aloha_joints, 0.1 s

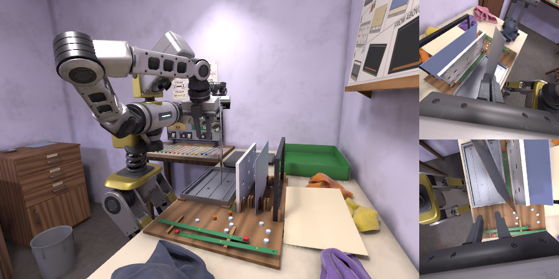R joints 147 52 -126 119 -44 74 147, 336 -159 284, -4 29 -96, 100 -5 -6, 26. L joints 54 57 -17 134 110 -84 -2, 322 126 315, 18 -73 -65, -96 -27 3, 2. Torso joints 360. Base. Camera 550 -805 401, -28 94 -20, 96 28 -4
[0.947, 0.996, -0.295, 2.334, 1.925, -1.459, -0.031, 0.02, 2.564, 0.911, -2.197, 2.085, -0.774, 1.289, 2.558, 0.24, 0.360, 0.000, 0.000, 0.000]

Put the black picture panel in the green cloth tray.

[0.829, 1.060, -0.169, 2.343, 1.969, -1.391, 0.014, 0.00, 2.515, 1.052, -2.207, 2.160, -0.952, 1.362, 2.650, 0.24, 0.362, 0.000, 0.000, 0.000]
